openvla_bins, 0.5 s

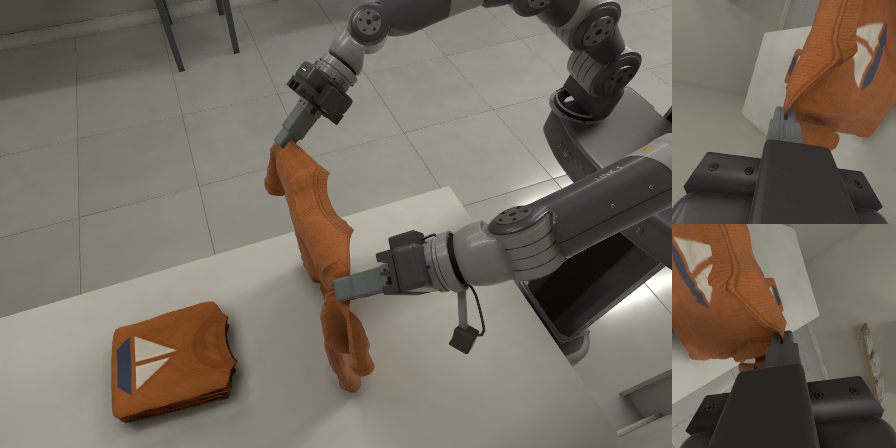R -85 -139 713, -61 78 14, -64 -39 -66, 2. L 14 85 555, -82 29 48, 54 14 83, 3. Base. Camera 1732, 0 -58 -82

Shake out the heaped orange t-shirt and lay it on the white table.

122 128 127 128 127 129 0 123 131 126 126 127 127 5 128 128 128
